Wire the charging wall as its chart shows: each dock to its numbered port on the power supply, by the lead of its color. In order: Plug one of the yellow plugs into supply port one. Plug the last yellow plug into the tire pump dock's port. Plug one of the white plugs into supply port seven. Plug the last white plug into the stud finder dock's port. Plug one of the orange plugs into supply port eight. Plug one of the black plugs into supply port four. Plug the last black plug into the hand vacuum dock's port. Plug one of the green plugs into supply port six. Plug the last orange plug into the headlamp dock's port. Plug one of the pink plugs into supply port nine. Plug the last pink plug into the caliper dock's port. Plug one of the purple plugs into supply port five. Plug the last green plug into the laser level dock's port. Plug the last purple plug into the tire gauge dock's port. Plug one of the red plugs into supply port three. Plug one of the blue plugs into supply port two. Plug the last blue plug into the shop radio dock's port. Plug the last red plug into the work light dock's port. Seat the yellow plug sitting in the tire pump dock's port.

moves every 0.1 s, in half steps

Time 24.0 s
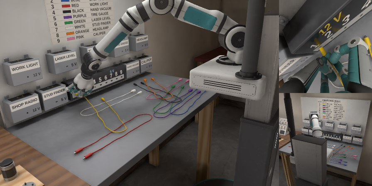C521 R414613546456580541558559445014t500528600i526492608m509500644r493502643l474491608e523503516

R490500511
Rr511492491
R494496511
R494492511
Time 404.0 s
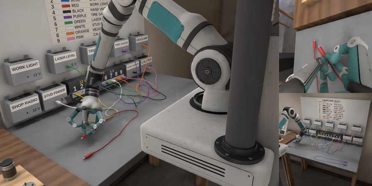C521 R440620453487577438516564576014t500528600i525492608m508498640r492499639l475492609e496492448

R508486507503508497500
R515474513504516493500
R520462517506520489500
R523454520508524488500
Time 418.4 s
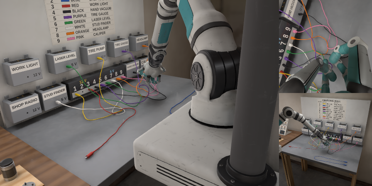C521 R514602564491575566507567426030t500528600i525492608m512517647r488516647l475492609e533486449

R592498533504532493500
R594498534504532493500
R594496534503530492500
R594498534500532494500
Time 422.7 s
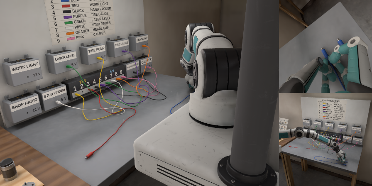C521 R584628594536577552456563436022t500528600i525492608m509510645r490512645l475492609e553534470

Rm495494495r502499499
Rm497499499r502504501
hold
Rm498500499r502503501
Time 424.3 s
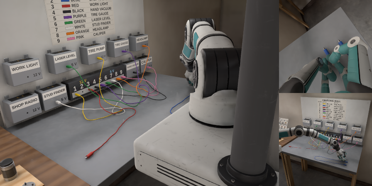C521 R584621594536578552456563436015t500528599i525492608m506503640r491509645l475492609e553530469

R501478498
R501490496
hold
hold
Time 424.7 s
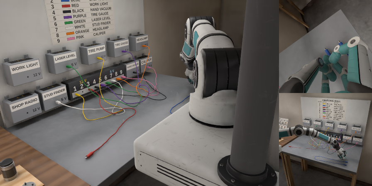C521 R584620594536578552456563436012t500528600i525492608m502498635r493508644l475492609e553528469

hold
hold
Rm502507506r497506500
Rm503509504r497505500
Rm503508503r497505500
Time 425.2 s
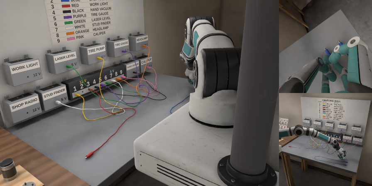C521 R584620594536578552456563436015t500528599i525492608m503502638r492512644l475492609e553528469

Rm503506501r496505500
Rm505507503r496505500
Rm505507503r496505500
Rm505508503r495506501
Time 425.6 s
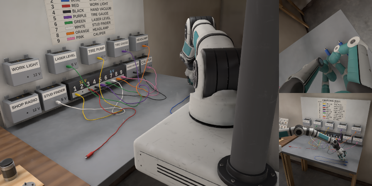C521 R584620594536578552456563436025t500528600i525492608m507510641r488517644l475492609e553528469

Rm505508503r495507501
Rm506508503r495508502
Rm506508503r495508502
Rm506508502r494508501
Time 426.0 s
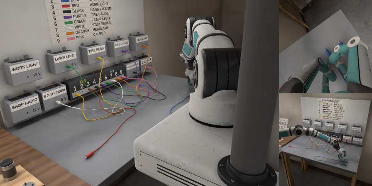C521 R584620594536578552456563436038t500528599i525492608m514519644r482525646l475492609e553529469

Rm506508502r494508501
Rm506508501r494507501
Rm506508501r494508501
Rm506508501r494508500
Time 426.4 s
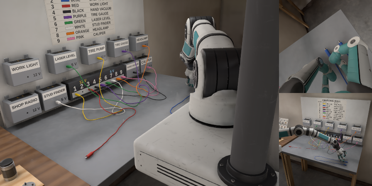C521 R584620594536578552456563436053t500528600i525492608m520528646r476533647l475492609e553529469

Rm506508501
Rm506508501
Rm505507500
hold
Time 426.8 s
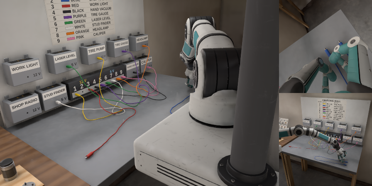C521 R584620594536578552456563436065t500528599i525492608m527537647r471539647l475492609e553529469

Rm495493500r505493500
Rm497495502r503495502
Rm497495502r504495502
Rm497495502r504495502
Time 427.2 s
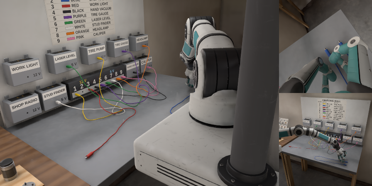C521 R584620594536578552456563436060t500528599i525492608m525534648r474535647l475492609e553529469

Rm496495501r504495502
Rm496495501r504495501
Rm495494500r505493500
Rm495493499r506492499
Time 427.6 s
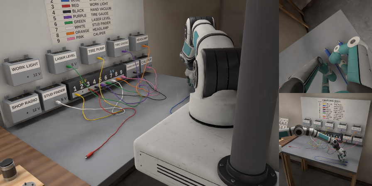C521 R584620594536578552456563436051t500528599i525492608m521529649r478530650l475492609e553529469

Rm494492499r506492499
Rm494492498r506492498
Rm494493498r506492498
hold
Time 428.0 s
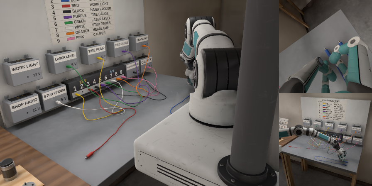C521 R584620594536578552456563436035t500528600i525492608m514519648r486520648l475492609e553529469

Rm498497499
R499496496
R492494487503500499500
R485494476
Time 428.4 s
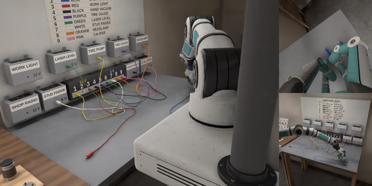C521 R584620594536578552456563436030t500528600i525492608m512517647r488516647l475492609e553526469

R485492476
R490494480
R494498485
R496498492
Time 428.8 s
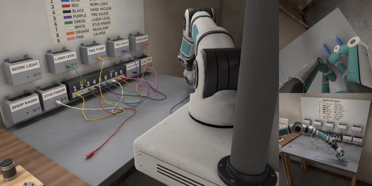C521 R581619589536577552457564436030t500528599i525492608m512517647r488516647l475492609e552521468

hold
hold
hold
R510508508500492500500
R519522519499486502500
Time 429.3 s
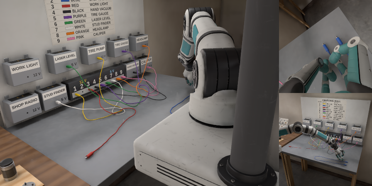C521 R581620590535577553458564435030t500528599i525492608m512517647r488516647l475492609e552522468

R520532517501488503500
R513532513502492501500
R509524511
R509512511
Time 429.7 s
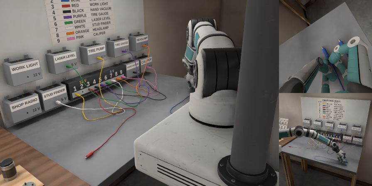C521 R584627594531577555462563433029t500528599i525492608m512516646r489516646l475492609e555531469

R507506504r499501500
R503504499m501502501r498503501
Rm501505503r498506502
Rm502507504r497508503
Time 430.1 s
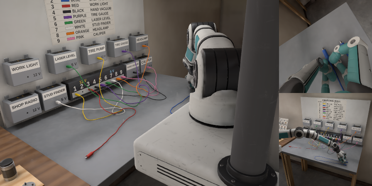C521 R585627595531577555462563433027t500528600i525492608m511514646r489514646l475492609e555534470

Rm495496500r505496500
Rm492490493r506493497
hold
Rm495495495r504498498
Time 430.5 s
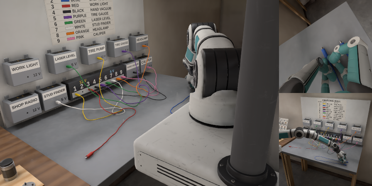C521 R585628595531577555462563433020t500528599i525492608m508508643r490510645l475492609e555534470

Rm496500499r503502500
Rm497500500
Rm497499499
Rr504500499
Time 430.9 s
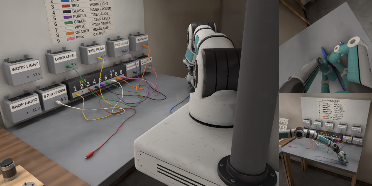C521 R585628595531577555462564433020t500528600i525492608m508508643r490510645l475492609e555534470

hold
hold
R501480498
R501464498
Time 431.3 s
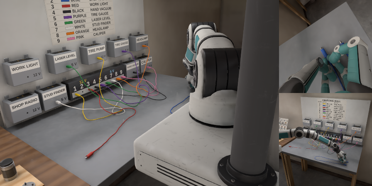C521 R585627595531577555462563433020t500528599i525492608m508508643r490510645l475492609e555533469

R501456498
R499464496
R501476498
hold
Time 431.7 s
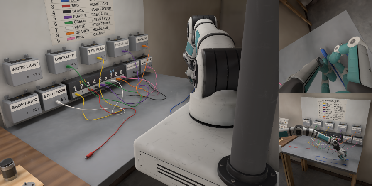C521 R585620595531577555462564433020t500528600i525492608m508508643r490511645l475492609e555528469

hold
hold
Rm494496498r505496499
Rm491492492r509491493
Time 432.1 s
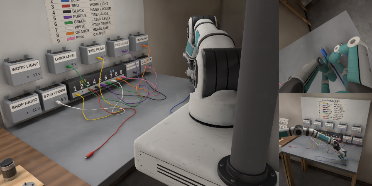C521 R585620595531577555462563433019t500528599i525492608m508507643r490510645l475492609e555528469

hold
Rm492495493r508494493
Rm492500497r507499496
Rr507501498
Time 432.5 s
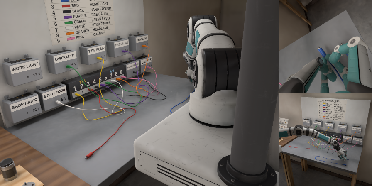C521 R585620595531577555462563433015t500528600i525492608m508502640r491504642l475492609e555528469

hold
hold
hold
Rm490493492r511493492
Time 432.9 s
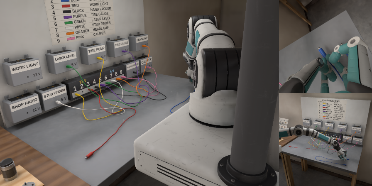C521 R585620595531577555462563433015t500528599i525492608m508503641r491506643l475492609e555528469

hold
hold
Rm490498494r509497495
Rm490500496r509499497
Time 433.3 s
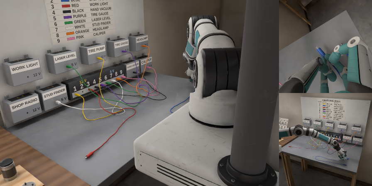C521 R585620595531577555462563433014t500528599i525492608m508498638r491502640l475492609e555528469

hold
hold
hold
hold
R499480496504494495500
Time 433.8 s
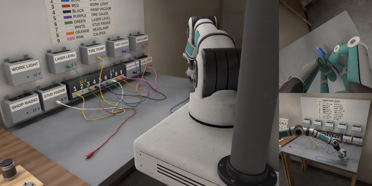C521 R585620595531577555462563433014t500528599i525492608m508499639r491502641l475492609e555528469

R499460496509488491500
R499446496514484490500
R498444493514480490500
R488448492513476492500
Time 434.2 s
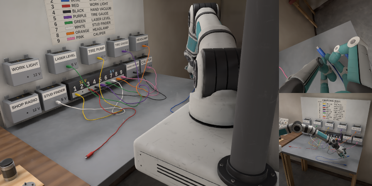C521 R585610595530570565475572435014t500528599i525492608m508499639r491502641l475492609e556516466

R475460492511472497500
R475476492506478500500
R483488494504488501500
R485494495502490501500
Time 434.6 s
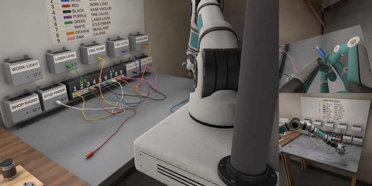C521 R580604595520566573485576436014t500528600i525492608m507499639r491502641l475492609e556509463

R487492494502492501500
R487492494502492501500
R485494493502490501500
R484496492501490503500
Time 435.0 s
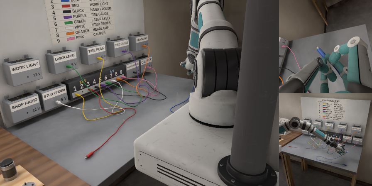C521 R577603594515564575489576436014t500528599i525492608m507499639r491502641l475492609e556507462

R485496493501492503500
R489494494502494501500
R493494496500496500500
hold
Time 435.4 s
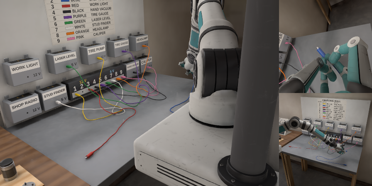C521 R574602594511564576492577437014t500528600i525492608m507499639r491502641l475492609e556506462

R497498495
hold
hold
hold
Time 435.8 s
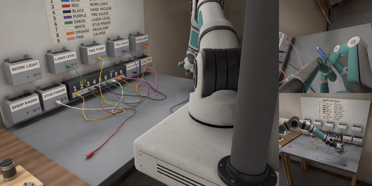C521 R574602594510564576493577437014t500528599i525492608m507499639r491502641l475492609e556505462

R480490485495500496500
R457482471489500490500
R439476463485502489500
R430478456485502489500
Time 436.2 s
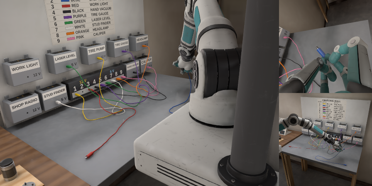C521 R566599589514568572496573432014t500528600i525492608m507499639r491503641l475492609e551500459

R427478454485500489500
R425480454486500491500
R425484454489500496500
R427488452490498499500
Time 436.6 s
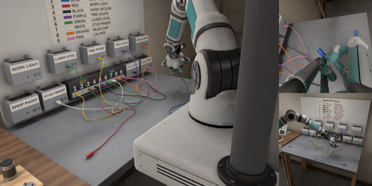C521 R547596578519574564501565424014t500528599i525492608m507499639r491503641l475492609e542492454

R427490452493496502500
R425490452494496504500
R425490452494496504500
R427492452494496506500
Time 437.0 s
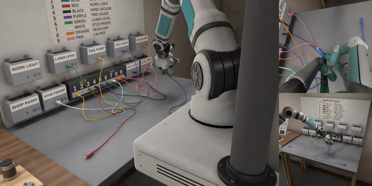C521 R531594568515578561502562421014t500528600i525492608m507499639r491503641l475492609e535485449

R427492454494496506500
R427492454496494505500
R427492452496494505500
R427492452494494504500
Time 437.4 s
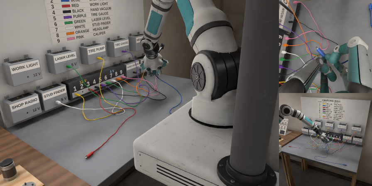C521 R514593558509580559503559419014t500528599i525492608m507499639r491503641l475492609e530481443

R427492454496494505500
R427494452496494505500
R427492452496494505500
R427492454496494505500
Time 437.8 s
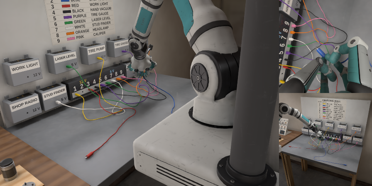C521 R497591548504582557505557418014t500528599i525492608m507499639r491503642l475492609e525477438

R427494454496494505500
R427494452496494505500
R429492453496494505500
R432492456498494506500
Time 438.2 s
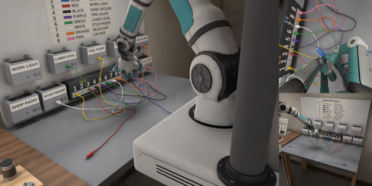C521 R481590538499583555506555417014t500528600i525492608m507499639r491503642l475492609e520475433

R444494465498494506500
R458496473
R478496484497498501500
hold
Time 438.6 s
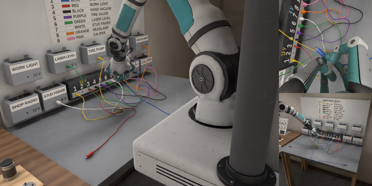C521 R473590533496584554507555417014t500528599i525492608m507499639r491503642l475492609e517474430

hold
hold
hold
hold
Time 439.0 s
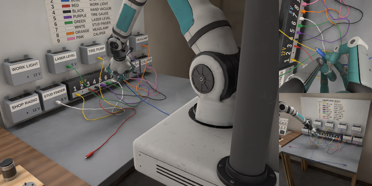C521 R473590533496584554507554416014t500528600i525492608m507499638r491503642l475492609e517474430

R504500501
hold
hold
hold
R501498496
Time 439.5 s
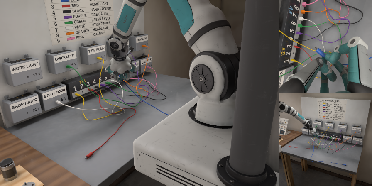C521 R473590533496584554507554416014t500528599i525492608m507499638r491503642l475492609e517474430

hold
R501498496 B501499500
R499498496 B501498500
R499498496 B501497500
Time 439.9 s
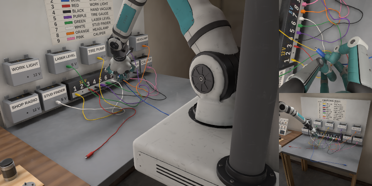C521 R473590533496584554507554416014t500528600i525492608m507499638r491503642l475492609e517474430

R501498492 B501497500
R499498491 B501496500
R499498491 B501496500
R499498489 B502495500
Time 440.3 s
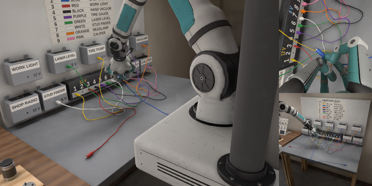C521 R473590533496584554507554416014t500528599i525492608m507499638r491503642l475492609e517473431

R498498487 B503494500
R497498489 B503494500
R498500487 B502494500
R497498482 B502493500
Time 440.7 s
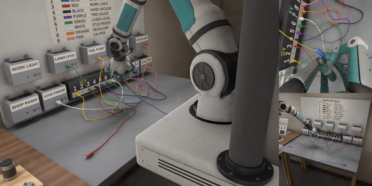C521 R473590533496584554507554416014t500528600i525492608m507499638r491503642l475492609e518473432

R497496482 B503492500
R495498484 B503492500
R495500484 B503491500
R496498480 B504491500
